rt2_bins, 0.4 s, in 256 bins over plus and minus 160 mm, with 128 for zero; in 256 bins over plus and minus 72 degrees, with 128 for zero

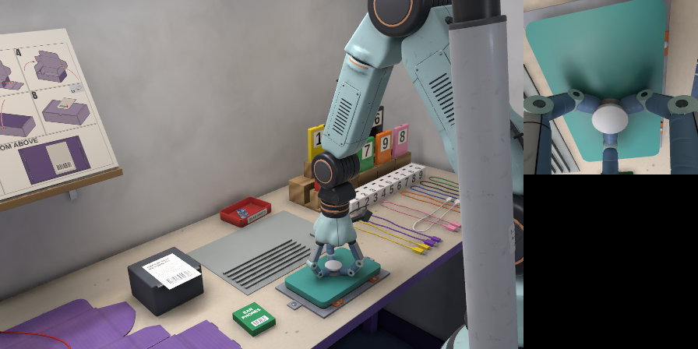R 323 -11 824, 1 0 -100, -75 66 -1, 26, tips 0 -21 132, 18 10 132, -19 10 132. Base. Camera -254 700 1426, 69 -62 -37, -68 -73 -5

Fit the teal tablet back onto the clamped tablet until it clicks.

0 128 129 122 127 129 128 235 128 131 126 124 126 125 132 126 125 128 128 128
